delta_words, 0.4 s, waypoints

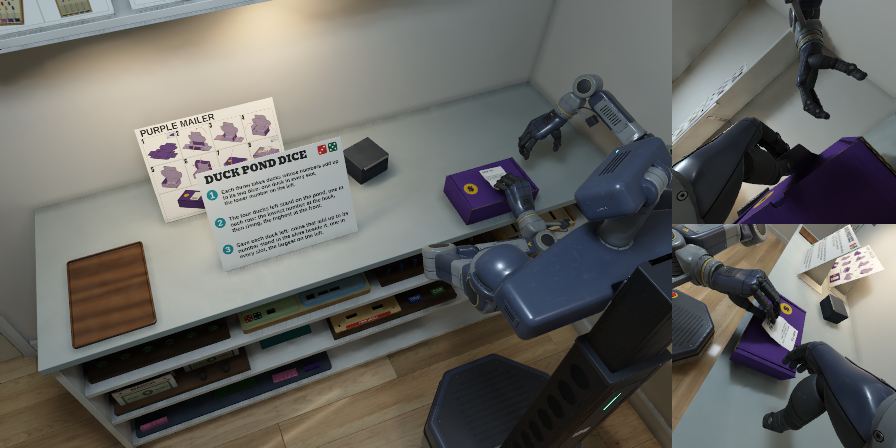R 624 1148 1231, 14 99 2, -97 14 -17, 79, tips 15 0 124, 21 94 125, 4 94 125, -13 95 122, -27 96 107. L 507 1187 1132, -30 42 85, 8 90 -42, 0, tips 15 -44 124, 22 -54 125, 4 -54 125, -12 -48 121, -28 -50 109. Base. Camera 1290, -1 77 64, 100 1 0

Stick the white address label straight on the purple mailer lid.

R left 62 down 10 near 20 tipaway 0 open 1t500500500i500500500r500500500l500500500 L right 5 down 1 away 2 ccw 3t502484493i497513494m501506497r500500500l500499500 B500500500
